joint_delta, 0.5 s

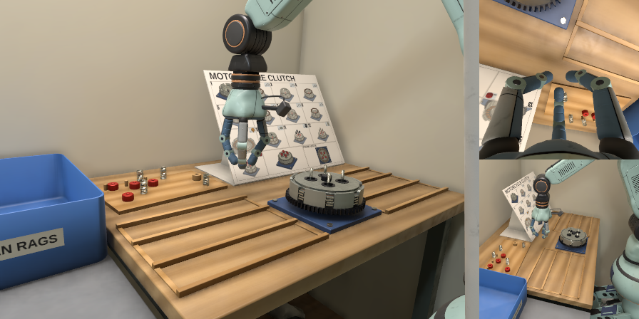R joints -18 13 105 -4 52 -68, 419 134 81, -1 0 -100, 5 100 0, 25, tips 0 -20 146, 18 10 147, -18 10 147. Torso joints 166. Base. Camera -197 486 258, 85 -47 -24, -48 -88 4

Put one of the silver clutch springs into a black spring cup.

R471619326497553742501t500499500i500500499m499500500 B500500500
